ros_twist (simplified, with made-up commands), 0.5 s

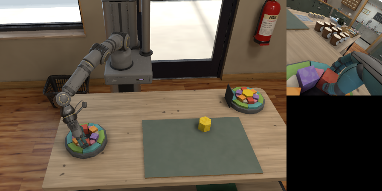R 668 -142 54, 0 29 -96, 97 23 7, 27, tips 13 18 105, 20 58 105, 6 57 106. Base. Camera 1418 105 974, -75 2 -66, 3 100 -1

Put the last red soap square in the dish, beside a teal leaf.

twist: {linear: {x: -0.002, y: 0.012, z: 0.039}, angular: {x: 0.00, y: 0.00, z: 0.00}}
gripper: {position: 0.051}
thumb: {thumb_x: 0.000, thumb_y: -0.046, thumb_z: 0.003}
index: {index_x: 0.001, index_y: 0.038, index_z: 0.002}
middle: {middle_x: 0.002, middle_y: 0.039, middle_z: 0.002}
cmd_vel: {linear: {x: 0.000, y: 0.000}, angular: {z: 0.000}}
